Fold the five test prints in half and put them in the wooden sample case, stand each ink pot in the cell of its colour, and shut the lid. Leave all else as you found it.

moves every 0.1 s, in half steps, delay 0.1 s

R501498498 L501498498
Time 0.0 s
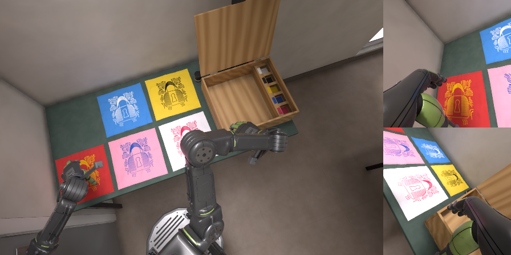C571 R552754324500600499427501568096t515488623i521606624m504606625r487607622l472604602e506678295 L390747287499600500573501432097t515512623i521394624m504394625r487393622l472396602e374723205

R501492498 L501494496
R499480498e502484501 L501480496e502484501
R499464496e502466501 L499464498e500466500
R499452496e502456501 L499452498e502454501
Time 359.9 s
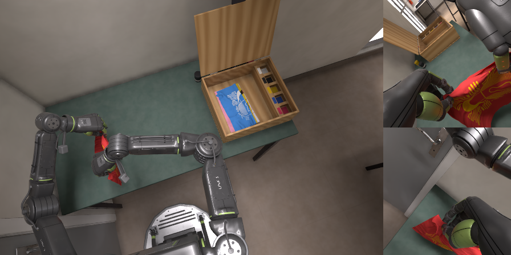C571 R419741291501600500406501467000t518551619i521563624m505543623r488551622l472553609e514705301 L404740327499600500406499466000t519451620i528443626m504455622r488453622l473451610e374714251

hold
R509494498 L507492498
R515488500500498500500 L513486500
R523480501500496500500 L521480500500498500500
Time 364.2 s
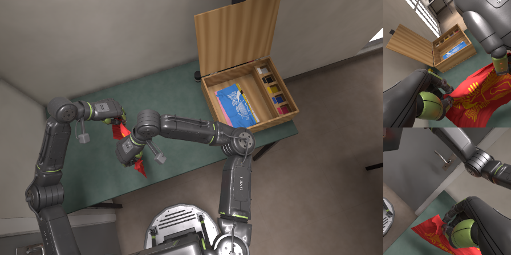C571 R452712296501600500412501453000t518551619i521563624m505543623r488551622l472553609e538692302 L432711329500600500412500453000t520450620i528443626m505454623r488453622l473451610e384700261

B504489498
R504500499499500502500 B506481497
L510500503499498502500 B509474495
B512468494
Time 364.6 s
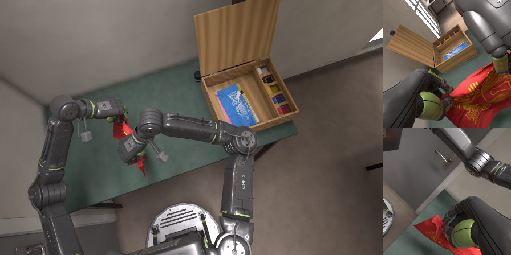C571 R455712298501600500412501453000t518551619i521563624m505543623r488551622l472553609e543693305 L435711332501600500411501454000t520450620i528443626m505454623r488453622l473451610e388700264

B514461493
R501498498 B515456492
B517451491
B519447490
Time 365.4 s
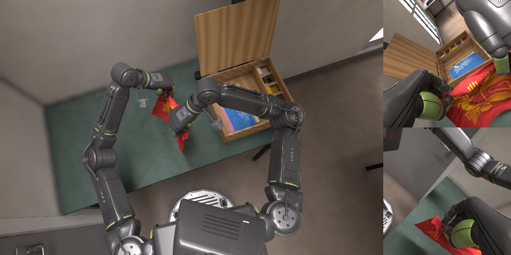C571 R500712326500600500409500458000t518551619i521563624m505543623r488551622l472553609e591693329 L483711361500600500409500458000t519450620i528443626m505454623r488453622l473451610e434700299

B523436489
B522436489
B522437488
B521439488
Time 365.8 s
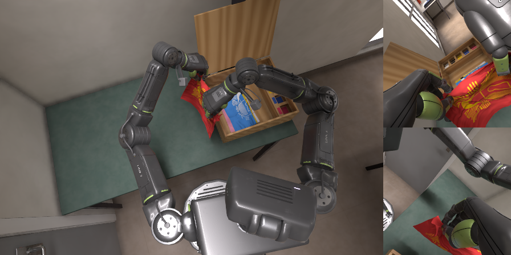C571 R530712343500600500408500462000t518551619i521563624m505543623r488551622l472553609e620693343 L513711379500600500408500461000t519450620i528444626m505454623r488453622l473451610e462700317

B520442489
B519445490
B518450491
B516455492
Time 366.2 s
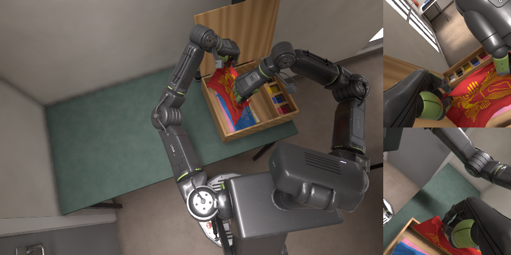C571 R557712357500600500406500465000t518551619i521563624m505543623r488551622l472553609e646693353 L541711393500600500407500464000t519450620i528444626m505454623r488453622l473451610e487700333

B514461493
B512467494
B510473495
B507479496
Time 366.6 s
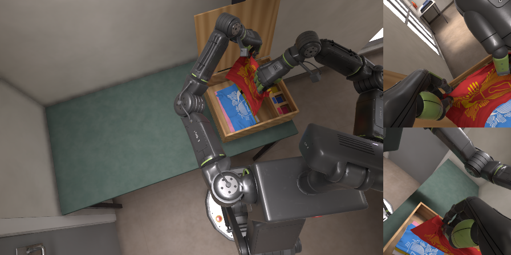C571 R574712365500600500406500467000t518551619i521563624m505543623r488551622l472553609e662693359 L559711402500600500406500466000t519450620i529444626m505454623r488453622l473451610e502700342

B504487498
B502494499
hold
hold
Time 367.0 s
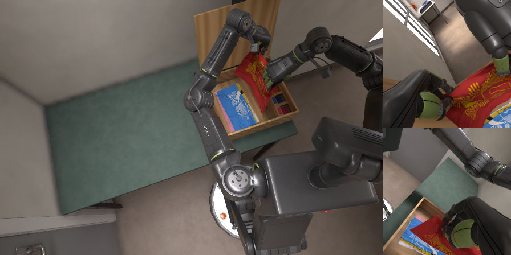C571 R579712368500600500406500467000t518551619i521563624m505543623r488551622l472553609e665692361 L565711404500600500406500467000t519450620i529444626m505454623r488453622l473451610e506700344

hold
hold
hold
hold
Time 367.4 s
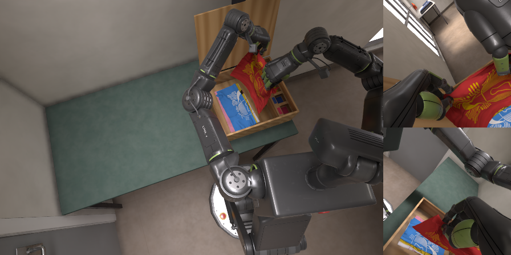C571 R578712367500600500406500467000t518551619i521563624m505543623r488551622l472553609e665693360 L564711404500600500406500467000t519450620i529444626m505454623r488453622l473451610e506700344

hold
hold
hold
hold
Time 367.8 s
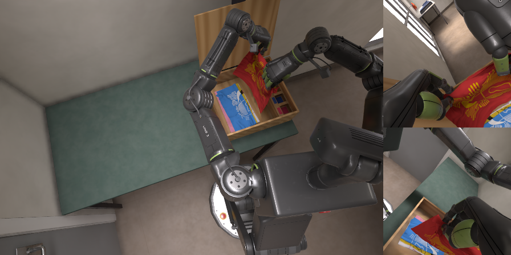C571 R579712368500600500406500467000t518551619i521563624m505543623r488551622l472553609e666693360 L564711404500600500406500467000t519450620i529444626m505454623r488453622l473451610e506700344

hold
hold
hold
hold
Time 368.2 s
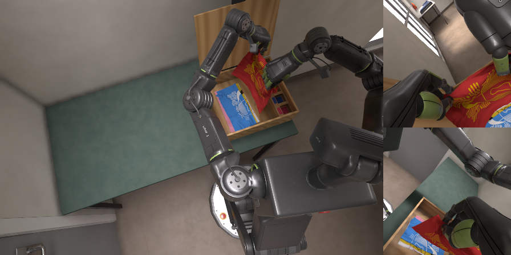C571 R579712368500600500406500467000t518551619i521563624m505543623r488551622l472553609e666693360 L564711404500600500406500467000t519450620i529444626m505454623r488453622l473451610e506700344

hold
hold
hold
hold
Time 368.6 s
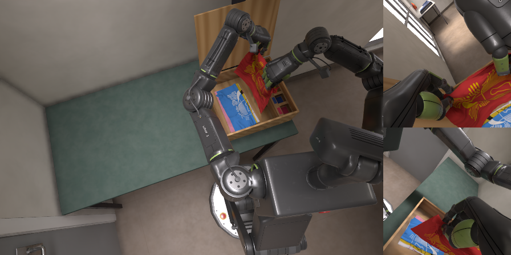C571 R579712368500600500406500467000t518551619i521563624m505543623r488551622l472553609e666693360 L564711404500600500406500467000t519450620i529444626m505454623r488453622l473451610e506700344

hold
hold
hold
hold
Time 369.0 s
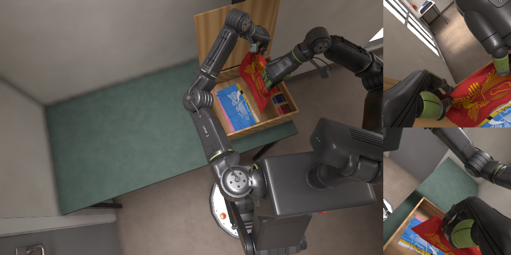C571 R579712368500600500406500467000t518551619i521563624m505543623r488551622l472553609e666693360 L564711404500600500406500467000t519450620i529444626m505454623r488453622l473451610e506700344

hold
hold
hold
R504502499 L504504499
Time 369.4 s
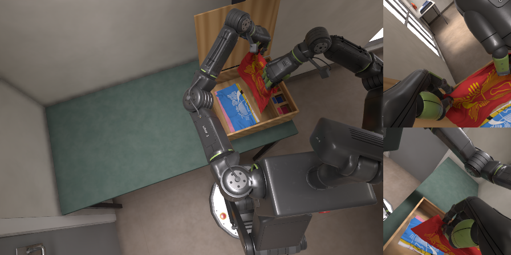C571 R579712368500600500406500467000t518551619i521563624m505543623r488551622l472553609e666693360 L564711404500600500406500467000t519450620i529444626m505454623r488453622l473451610e506700344

R510508501 L508510500
R516516503 L512520502
R520520504 L516526503
R524526505 L520532504
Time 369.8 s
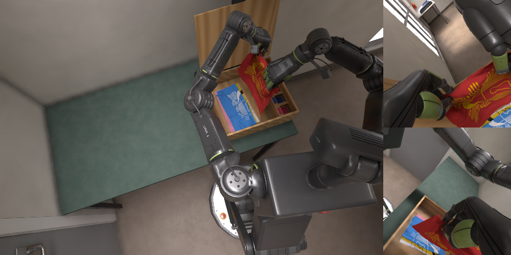C571 R582715369500600500406500467000t518551619i521563624m505543623r488551622l472553609e669695360 L567715405500600500406500467000t519450620i529444626m505454623r488453622l473451610e508703344

R524530505 L520536504
R522532504 L518538503
R518534503 L514538502
R516534503 L512540502
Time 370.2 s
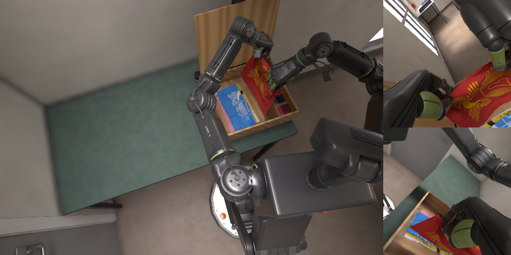C571 R586722370500600500406500467000t518551619i521563624m505543623r488551622l472553609e672699358 L570723406500600500406500467000t519450620i529444626m505454623r488453622l473451610e509706345

R512536502 L510540501
R510538501 L508542500
R506540500 L506542500
R504542499500498500500 L506544500
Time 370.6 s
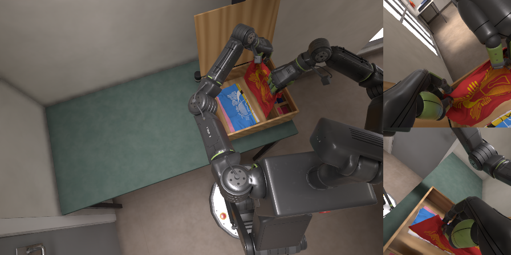C571 R589732371501600500406501467000t518551619i521563624m505543623r488551622l472553609e676705356 L573734407500600500406500467000t519450620i529444626m505454623r488453622l473451610e511712344

R504542499 L504542499
R504542499e506518494 L502542499
R501542498e504516495 L501540496
R493540496e499516498 L492538493
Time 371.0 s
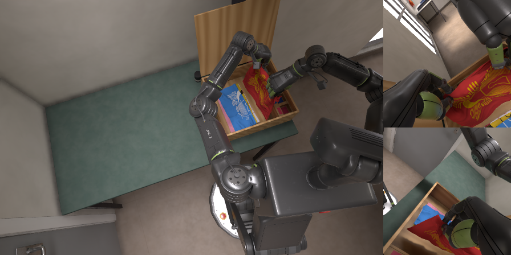C571 R590740371501600500406501467000t518551619i521563624m505543623r488551622l472553609e677708355 L574742407500600500406500467000t519450620i529444626m505454623r488453622l473451610e511716343

R482536490 L482536490
R472528487 L472530487
R467524486 L467524486
R463520485 L460520486
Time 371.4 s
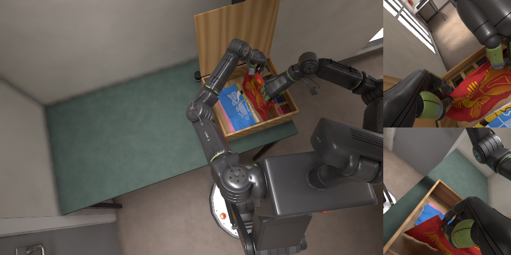C571 R586748370501600500406501467000t518551619i521563624m505543623r488551622l472553609e676712355 L570750406499600500406499467000t519450620i529444626m505454623r488453622l473451610e508721340

R462518482 L461518484
R462518482 L461518484
R463518485 L463518485e470508481
R463518485 L463518485
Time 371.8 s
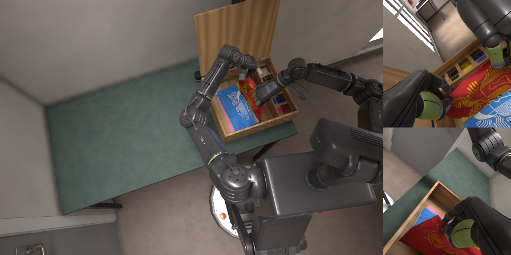C571 R576753367501600500406501467000t518551619i521563624m505543623r488551622l472553609e668715357 L560755403500600500406500467000t519450620i529444626m505454623r488453622l473451610e500725335

R463520483 L463520485
R465520483 L465522485
R467522486 L465522485
R467522486 L467522486
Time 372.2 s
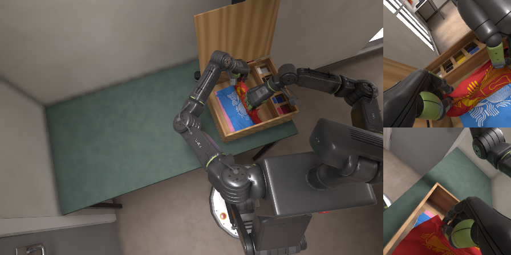C571 R568758364501600500406501467000t518551619i521563624m505543623r488551622l472553609e661718358 L552761400500600500406500467000t519450620i529444626m505454623r488453622l473451610e494728330

R467524484 L469522486
R467524486 L467526486
R467524486 L467526486
R467524486e473508500 L467524486
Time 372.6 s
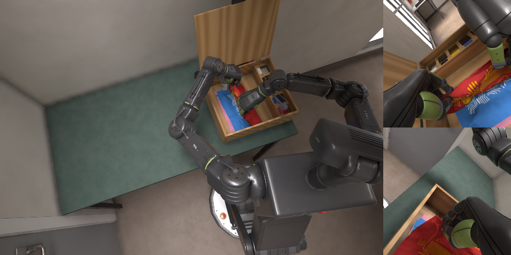C571 R561764361501600500406501467000t518551619i521563624m505543623r488551622l472553609e654721358 L544766397500600500406500467000t519450620i529444626m505454623r488453622l473451610e490730325

R469524484 L467522486
R469522484 L467522486
R467522484 L469524486
R471520487 L471520487
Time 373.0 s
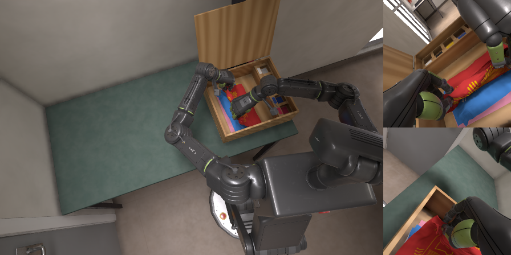C571 R553770358502600500406502467000t518551619i521563624m505543623r488551622l472553609e647723358 L537772394500600500406500467000t519450620i529444626m505454623r488453622l473451610e486732320

R476516489 L476516489
R482512490 L482512490
R490508493 L490508493
L495502496
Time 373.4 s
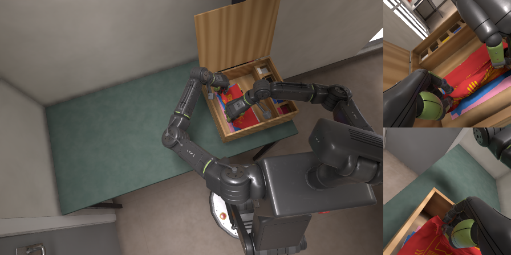C571 R548773357502600500406502467000t518551619i521563624m505543623r488551622l472553609e644725357 L532775393500600500406500467000t519450620i529444626m505454623r488453622l473451610e484733318

R501498498
hold
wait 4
R504498499 L504498499
hold
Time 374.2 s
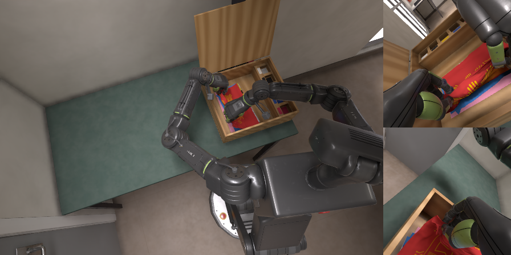C571 R548773357501600500406501467000t518551619i521563624m505543623r488551622l472553609e643725357 L532775393500600500406500467000t519450620i529444626m505454623r488453622l473451610e484733317

hold
hold
R506500500 L502498499501500498500
R510502501 L502500499
R514506502503500497500 L506504500501500496500
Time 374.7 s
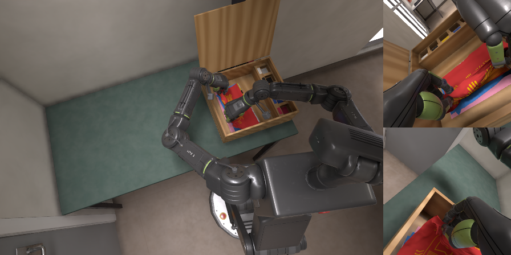C571 R549774357502600500406501467000t518551619i521563624m505543623r488551622l472553609e644726357 L532776393501600500406501467000t519450620i529444626m505454623r488453622l473451610e484733317

R517508505504500495500 L508506500504498495500
R523512507502500494500 L510508501504498493500
R527514508502500492500 L511508503502500492500
R527512508505500491500 L517508505503500490500
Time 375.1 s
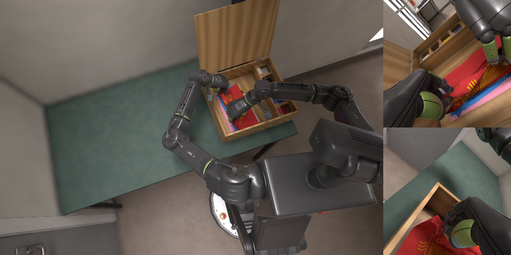C571 R552776358505600502406505467000t518551619i521563624m505543623r488551622l472553609e645725357 L533777393504600502406505466000t519450620i529444626m505454623r488453622l473451610e484735316

R527510508505500489500 L522508504505500489500
R527510506503500489500 L524508505505500489500
R527512506503500489500 L525508508503500489500
R525514508505500489500 L524508505503500489500
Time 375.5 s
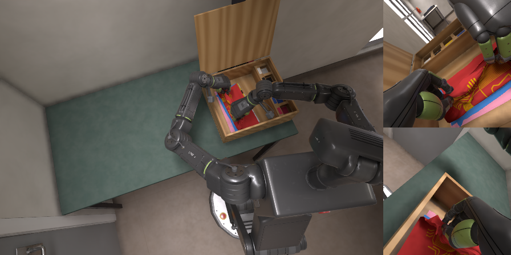C571 R558779360513599504407513467000t518551619i521563624m505543623r488551622l472553609e647724358 L538780395512599505407513467000t519450620i529444626m505454623r488453622l473451610e487738316

R525514508506500487500 L522508504506500487500
R523512507506500487500 L518508503506500487500
R518512503503500489500 L516508503503500489500
R514510502502500492500 L511504503502498492500
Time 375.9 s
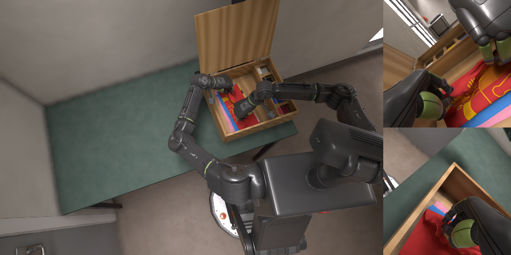C571 R564782363523597508409524467000t518551619i521563624m505543623r488551622l472553609e647723358 L543782397523597508408524468000t519450620i529444626m505454623r488453622l473451610e490742316

R510506501504500495500 L508504500504500495500
R506502500
hold
L502496499
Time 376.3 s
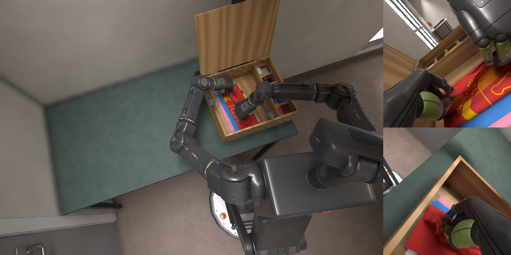C571 R565784363526596510410528468000t518551619i521563624m505543623r488551622l472553609e647723358 L544783397526596510409528468000t519450620i529444626m505454623r488453622l473451610e491743315

hold
hold
R502502499499502502500 L502500499499500502500
R504504499 L504502499497500503500
R508506500497500503500 L504506501496500505500
